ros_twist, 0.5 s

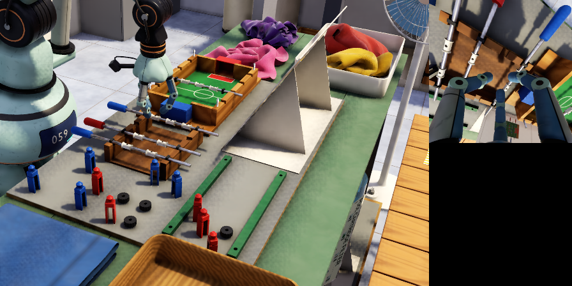R 295 55 108, -2 3 -100, 0 100 3, 32, tips 0 -24 146, 21 12 147, -21 12 147. Base. Camera 885 -962 726, -32 79 -52, 91 41 6

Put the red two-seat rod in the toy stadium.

twist: {linear: {x: -0.002, y: -0.113, z: -0.027}, angular: {x: -0.02, y: -0.01, z: 0.00}}
gripper: {position: 0.032}
thumb: {thumb_x: 0.000, thumb_y: 0.000, thumb_z: 0.000}
index: {index_x: 0.000, index_y: 0.000, index_z: 0.000}
middle: {middle_x: 0.000, middle_y: 0.000, middle_z: 0.000}
cmd_vel: {linear: {x: 0.000, y: 0.000}, angular: {z: 0.000}}
